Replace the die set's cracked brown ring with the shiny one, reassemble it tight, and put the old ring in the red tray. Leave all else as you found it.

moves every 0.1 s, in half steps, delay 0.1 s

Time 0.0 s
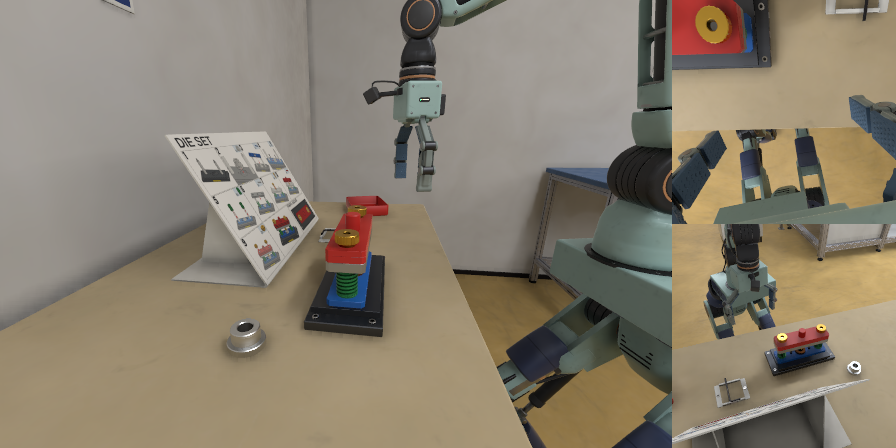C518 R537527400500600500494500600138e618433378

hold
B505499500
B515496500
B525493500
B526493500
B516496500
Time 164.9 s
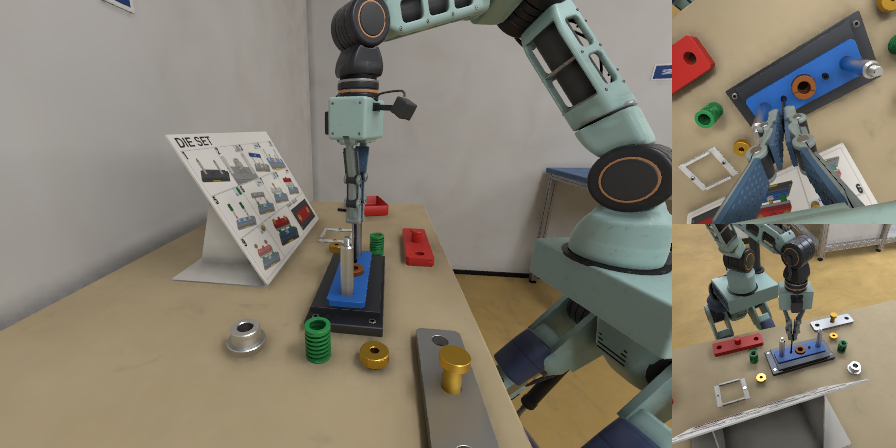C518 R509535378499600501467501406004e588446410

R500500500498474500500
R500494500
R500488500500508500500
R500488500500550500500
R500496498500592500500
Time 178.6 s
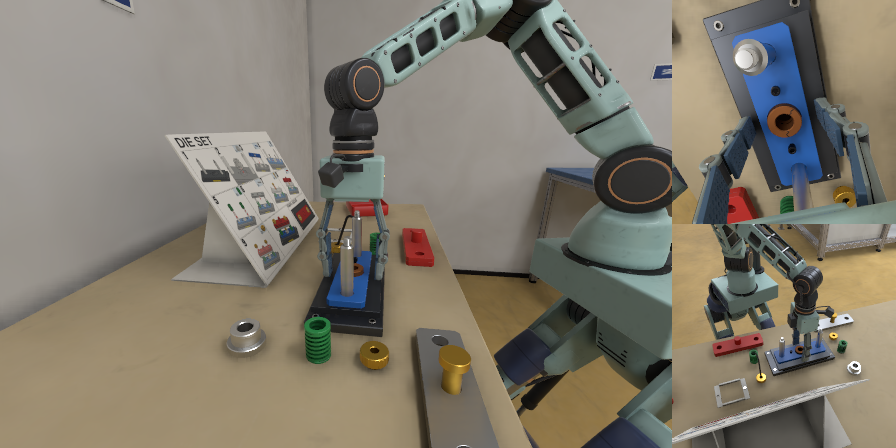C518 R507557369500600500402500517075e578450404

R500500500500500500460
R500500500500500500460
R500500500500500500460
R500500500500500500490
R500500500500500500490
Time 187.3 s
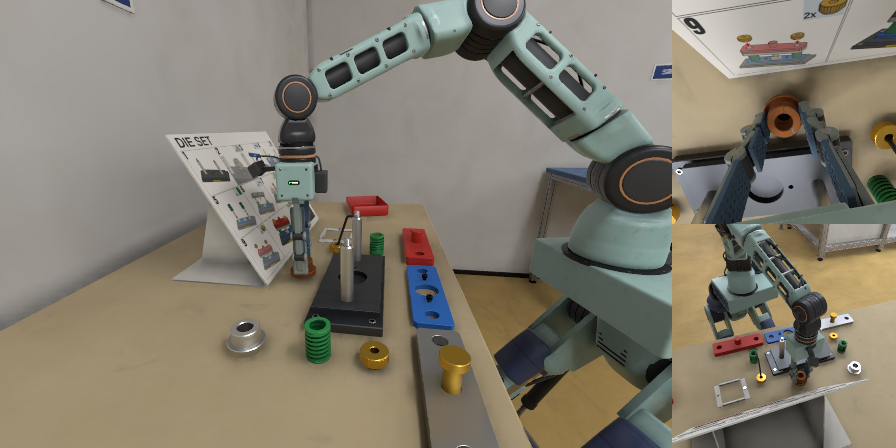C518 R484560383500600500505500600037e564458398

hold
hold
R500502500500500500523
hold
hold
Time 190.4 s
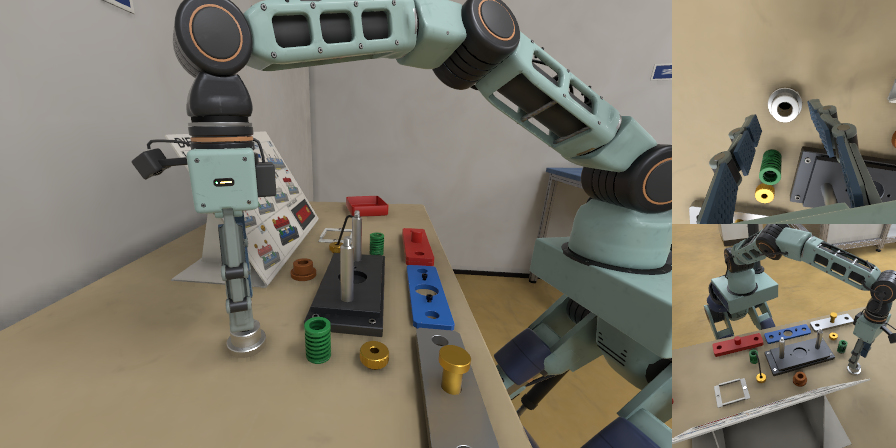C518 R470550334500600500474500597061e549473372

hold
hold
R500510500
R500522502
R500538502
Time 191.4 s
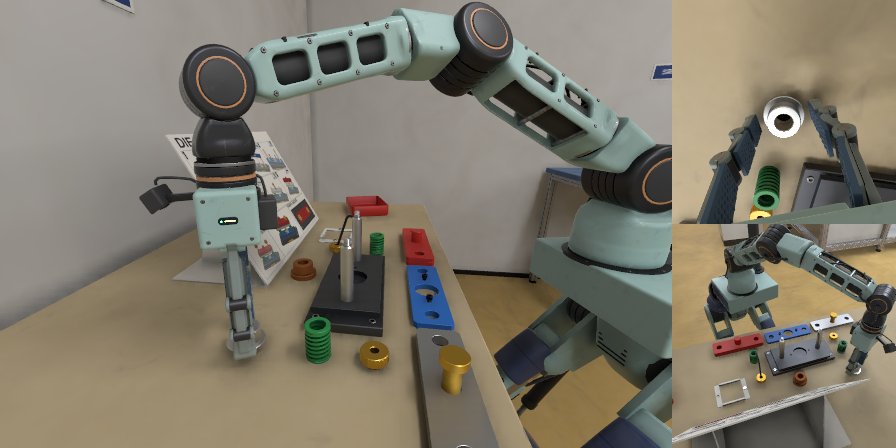C518 R469560335500600500474500597061e547475372

R500500500
R500500500500500500460
R500500500500500500460
R500500500500500500460
R500500500500500500460
R500500500500500500463
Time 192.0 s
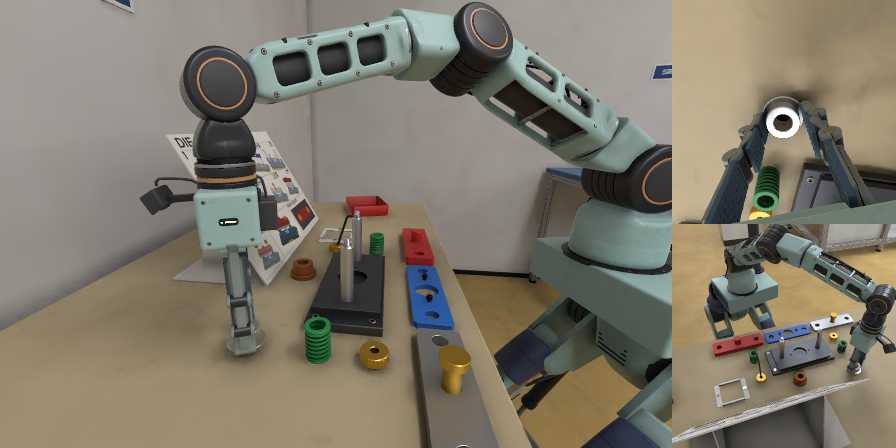C518 R469560335500600500474500597037e547475373

hold
hold
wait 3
R500488500500498500500
R502472502500496500500
R507448514500488500500
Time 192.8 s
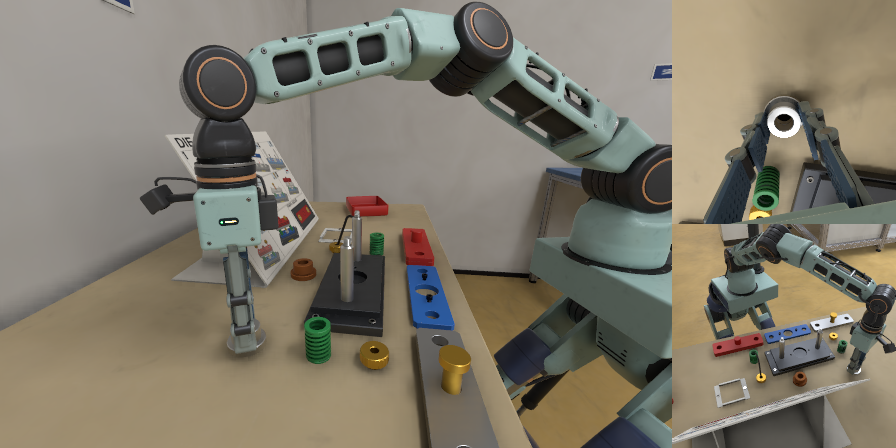C518 R469560335500600500474500596037e547475372

R515436532500480500500
R528444559500478500500e532456550
R540462578500476500500
R551472585500476498500
R559474576500476498500
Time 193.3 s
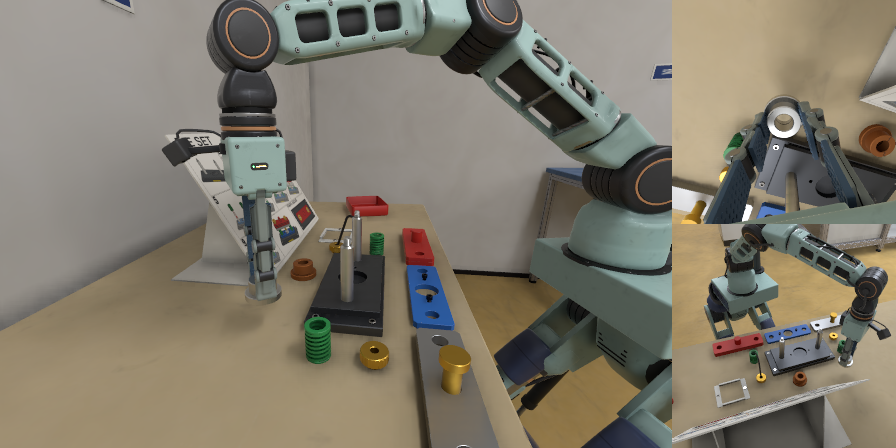C518 R475547347499600500457500590037e555465382

R569476568500476498500
R577476560500476498500
R585480549500476498500
R586490539500474498500
R572518528500474498500
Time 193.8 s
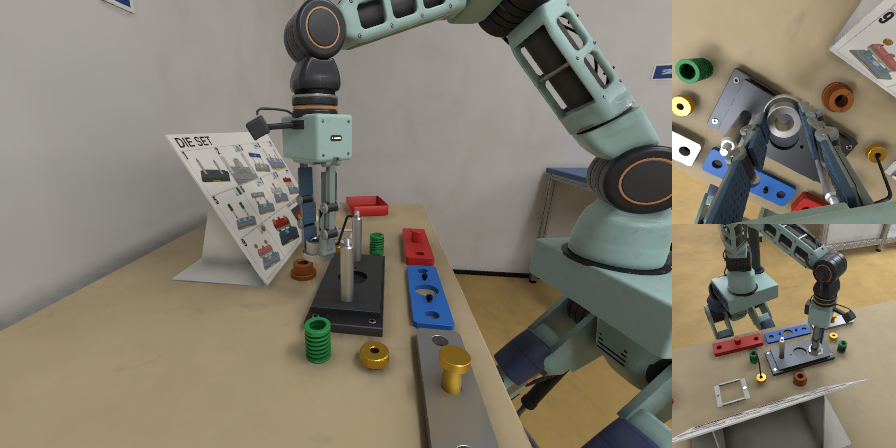C518 R495541364499600500438500578037e575449394

R551544519500474498500e527490518
R526546512500482498500e500504516
R509534504500490498500e492506510
R500516500
R498504500500498500500
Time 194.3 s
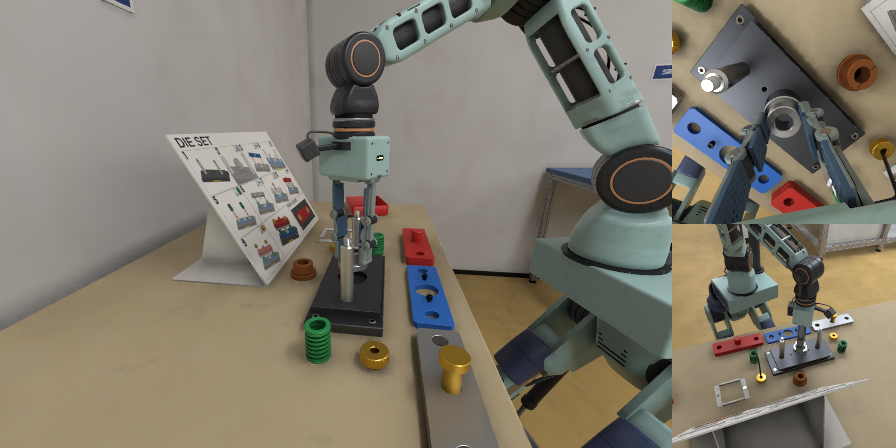C518 R507550369500600500424500565037e582445398

hold
hold
R500506500
R500516500
R500520500
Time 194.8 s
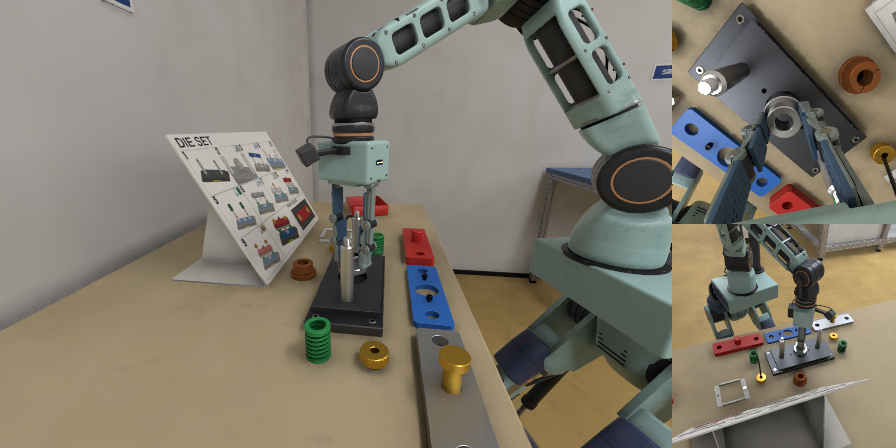C518 R507551369500600500423500564037e581446398

R500518500
R500518500
R500516500
R500508500
hold
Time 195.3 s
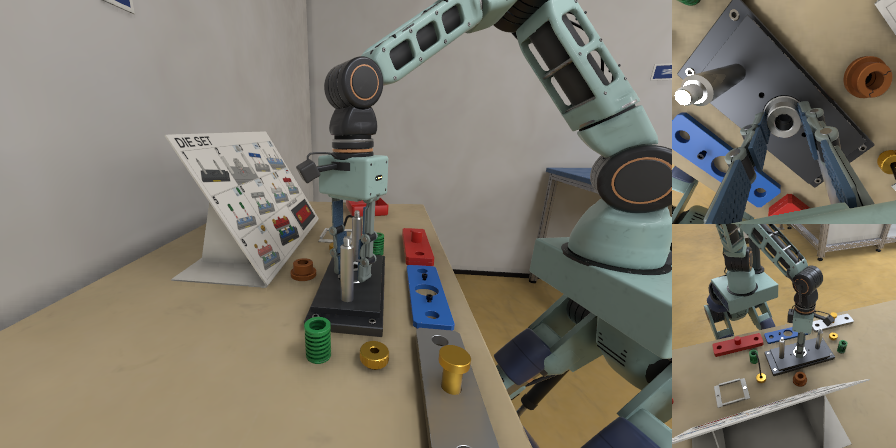C518 R507557369500600500423500564037e579447399

R502500500
hold
R500502500500500500523
R500502500
hold
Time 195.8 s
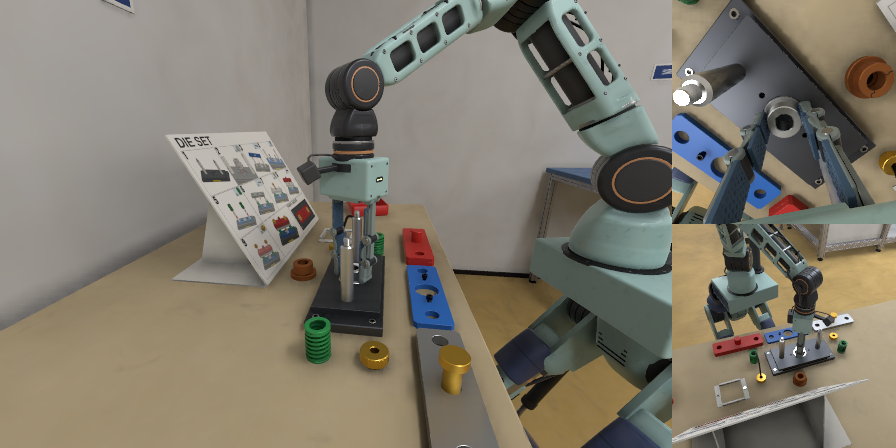C518 R507557369500600500423500564043e579447399

hold
R500498500
R500486500
R500470500
R502456500502498500500
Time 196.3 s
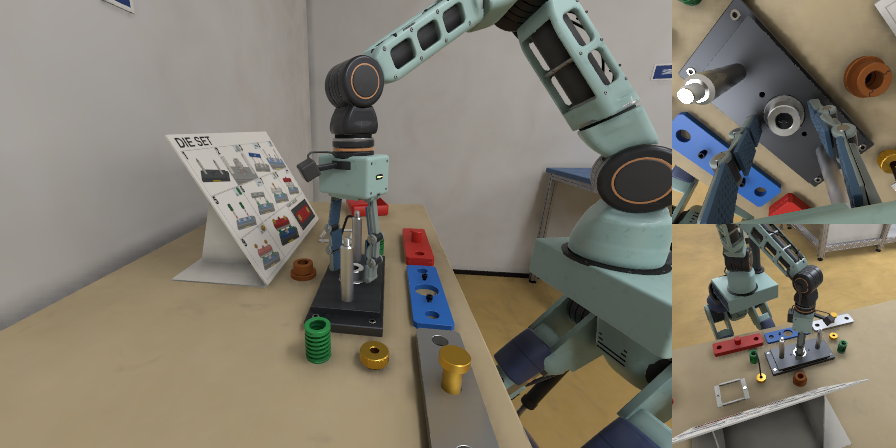C518 R507556369500600500423500564060e579447399

R509452498500494500500
R526470493500484500500
R551496493500474500515
R577514486500464500500e553474493
R594518484500456500500e564470487
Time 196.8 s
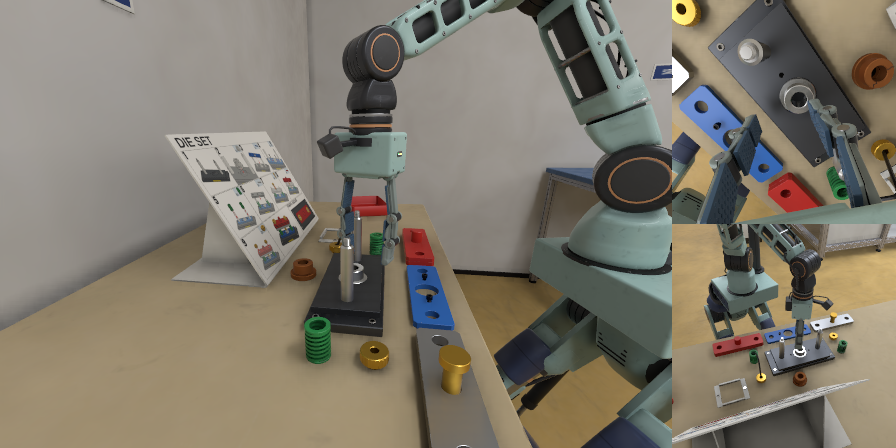C518 R513548368500600500416500555060e588442397

R596516484500456500500
R585514486500460498500
R562512489500472498500
R536508494500482498500
R517502498
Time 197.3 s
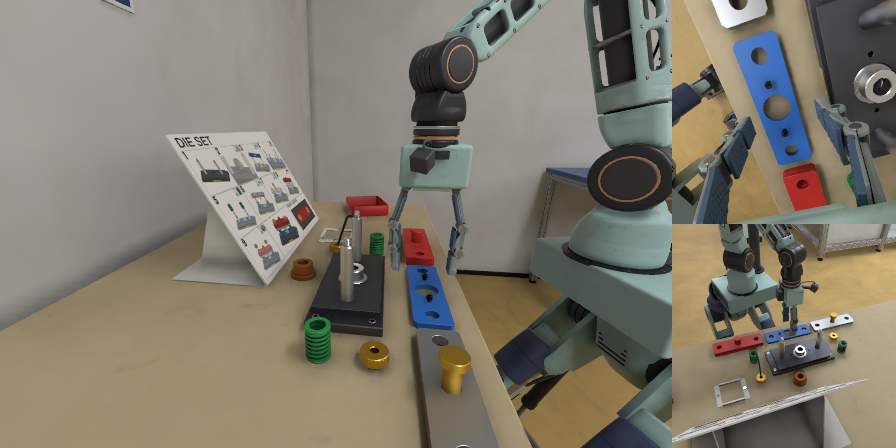C518 R536552364499600500402499520075e605434389

hold
hold
hold
R500510500
R500524498
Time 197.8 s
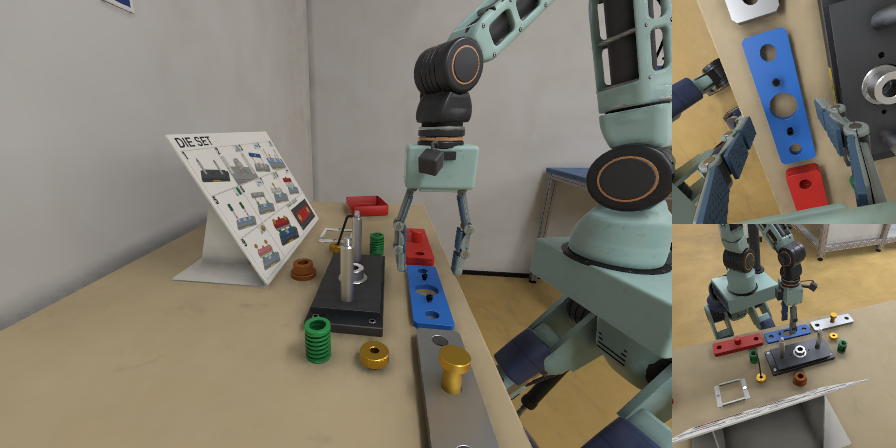C518 R538553364500600500402500518075e606434388

R500540498
R500546500
R500538500
R500522498
R500510500
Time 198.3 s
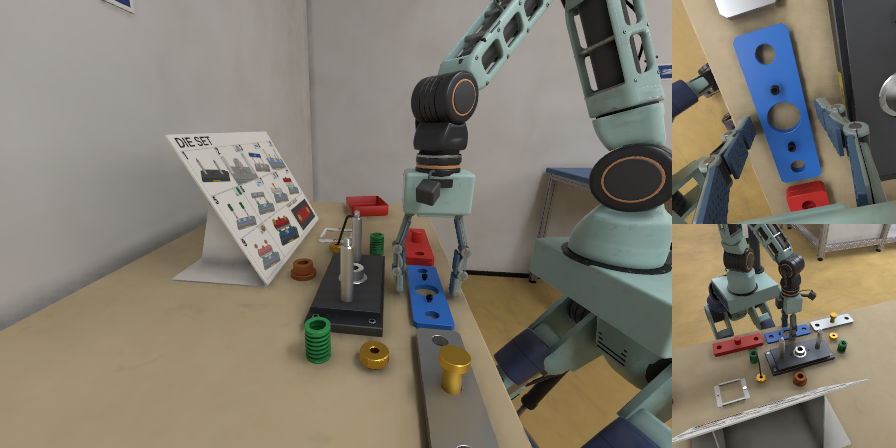C518 R538562364500600500402500518075e599437393

hold
R500500500
R500500500500500500460
R500500500500500500460
R500500500500500500460
R500500500500500500460
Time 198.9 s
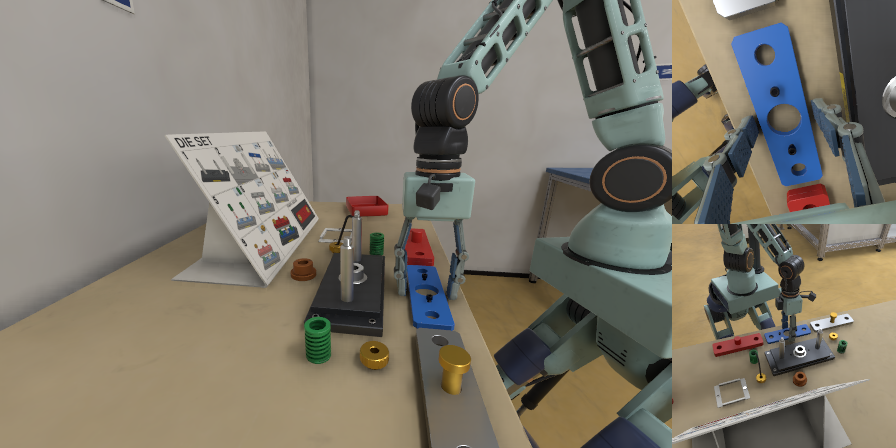C518 R538563363500600500402500518068e598437394

R500500500500500500490
R500500500500500500490
R500500500500500500490
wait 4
R500486500
R500470500
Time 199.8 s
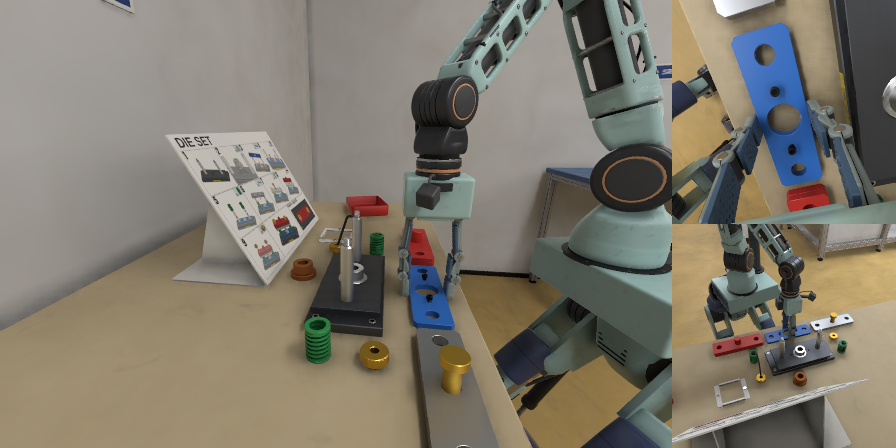C518 R538563363500600500402500518055e598437394

R498440500
R495414503
R483402504
R468404505e525494481
R447412507
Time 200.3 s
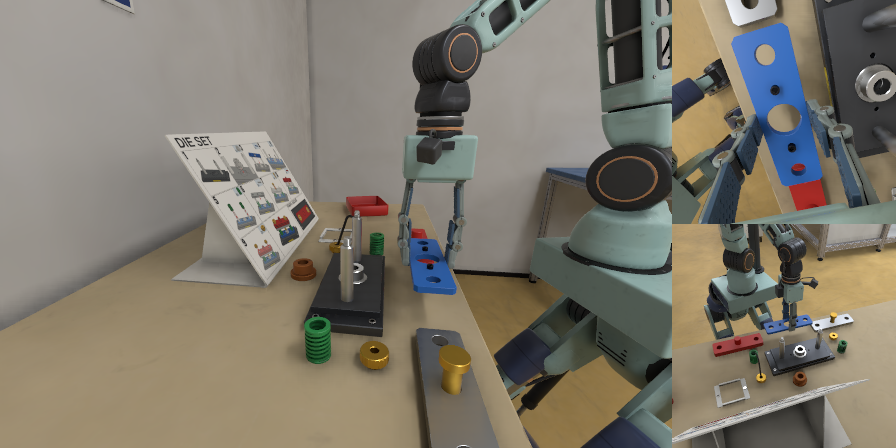C518 R536546364500600500402500518055e609433385

R432424512
R417438515
R413452516
R417466515
R428480513
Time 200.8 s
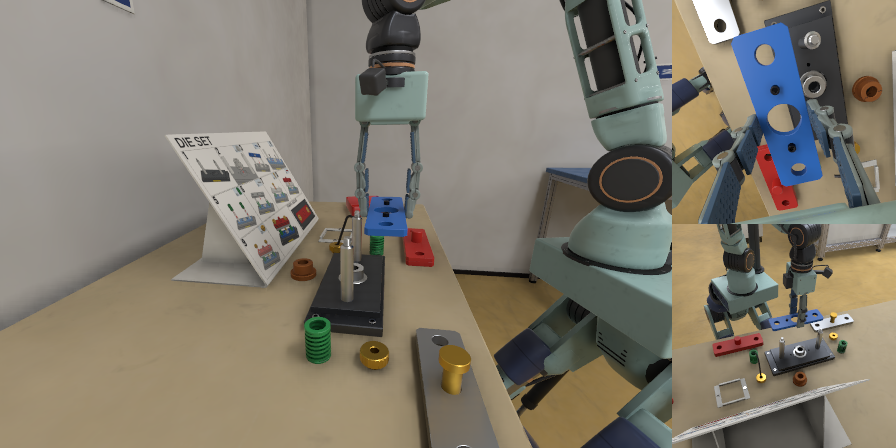C518 R518528367501600501402501518055e597438396

R453500508
R481514504
R496510499
hold
R502496500
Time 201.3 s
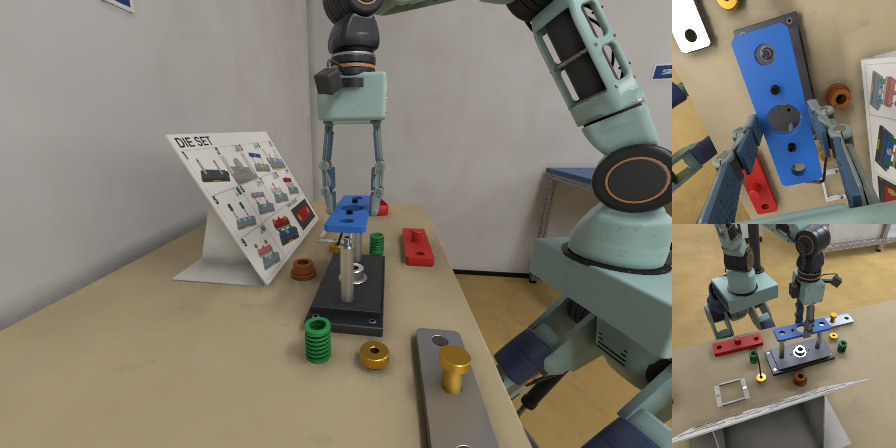C518 R507528369500600500402500518055e587443400

R502496500
hold
hold
R500508500
R502524500
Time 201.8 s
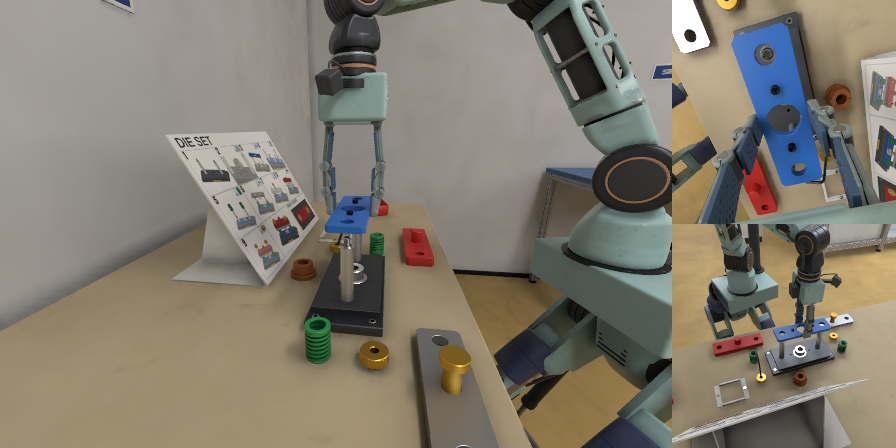C518 R507529369500600500402500518055e587443399

R502538500
R500546500
R500562500e480516516
R502576502500500500500
R500572500
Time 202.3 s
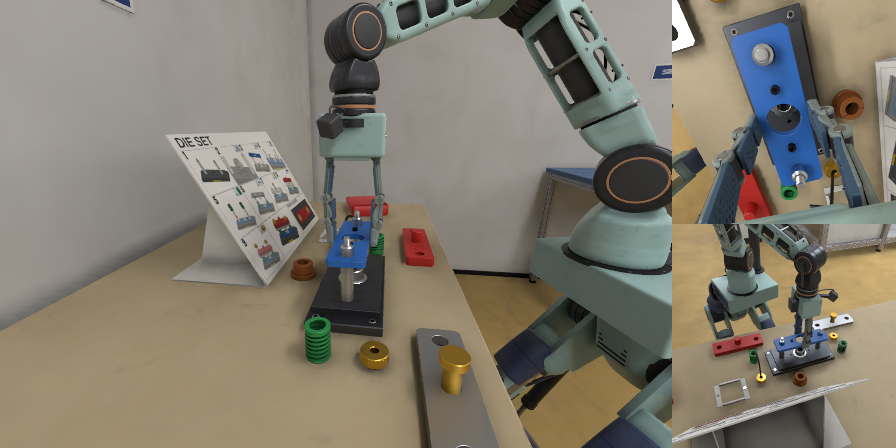C518 R507541369500600500402500518055e584445402

R502562500
R502544500
R500522500
R500504500
hold
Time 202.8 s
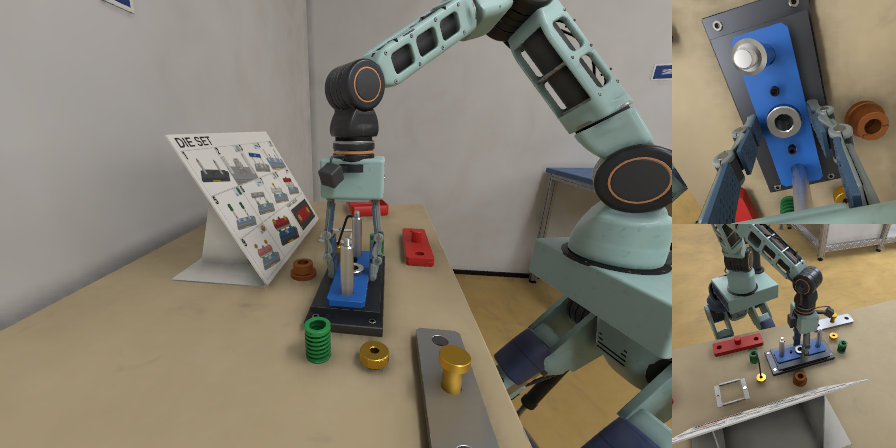C518 R507557369500600500402500518055e578449404

hold
R500502500500500500519
hold
hold
hold
R502500500
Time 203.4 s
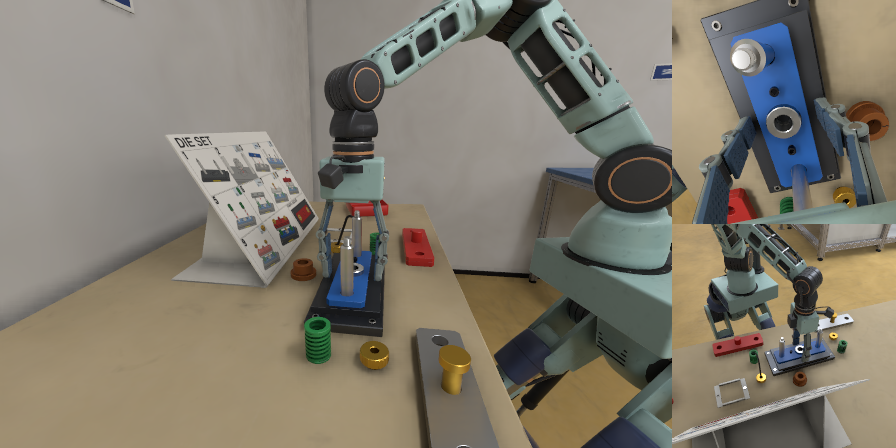C518 R507557369500600500402500518075e578449404

hold
R500492500
R500480500
R500462500500512502500
R500442500501532506500
R499424504500550510460
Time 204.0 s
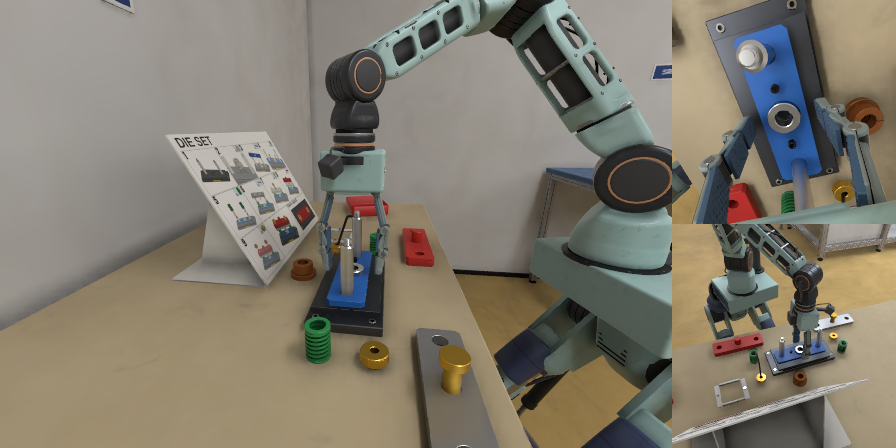C518 R507553369499600500402499521075e580448403

R496410509499564512460
R487420530497574514460
R475448558493580515460e538482486
R471476584491580514472e526490502
R477500595491574514500e521494505
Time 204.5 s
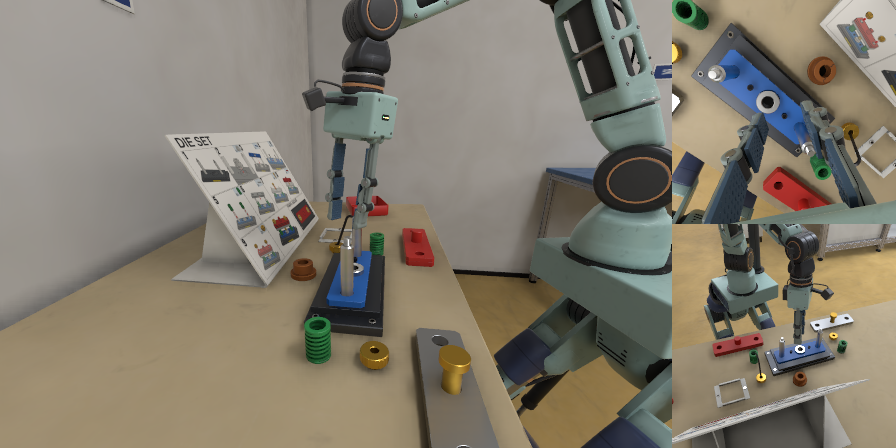C518 R505534373489599502428490568044e594438394

R491512596490570516500
R514516595488568516500
R529512590489562514500
R535510575489552512500
R530508558492542510500
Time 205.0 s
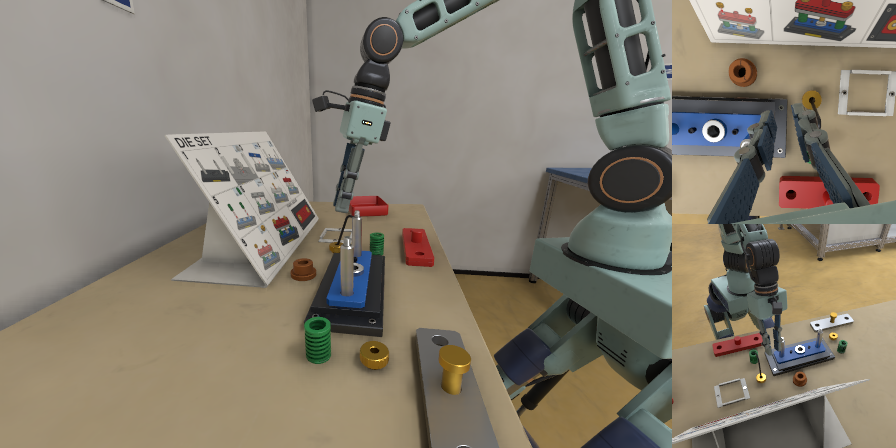C518 R504535401475597504494495600023e603436393

R522506538494528507500
R512504519497514503500
R505502507
hold
hold
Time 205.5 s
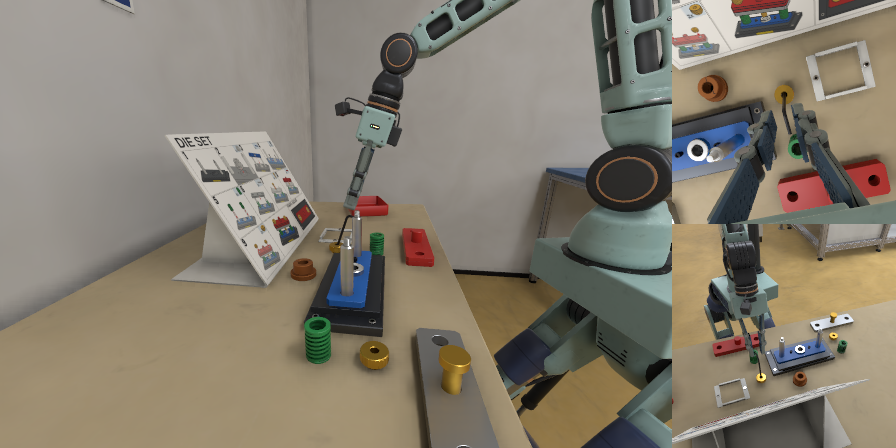C518 R509536411470595505518501598023e608434390

hold
R498510500
R494522499500502500500
R490536500
R487544501
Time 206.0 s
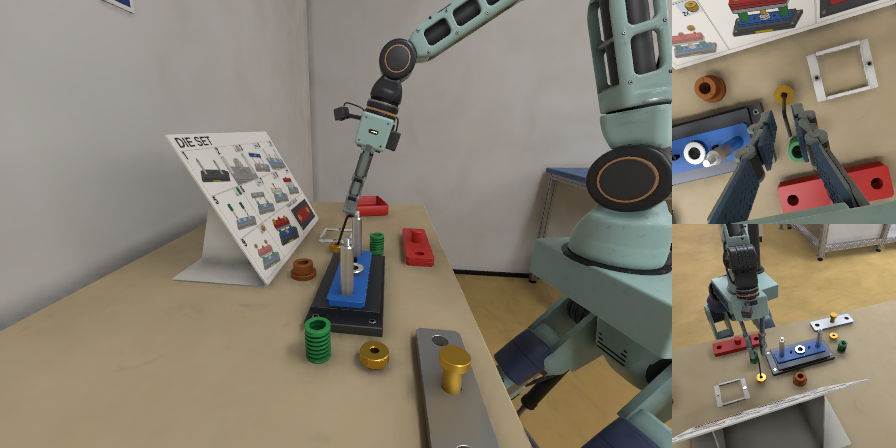C518 R509539410471596505518500598023e607434392

R489536502
R494520501
R498508500
hold
hold
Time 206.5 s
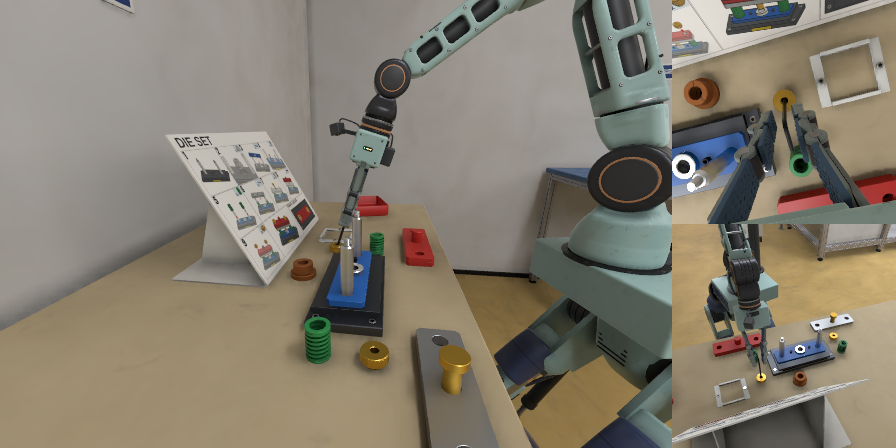C518 R507546411471595505518500598022e602436396

R500500500500500500478
hold
hold
hold
hold
hold
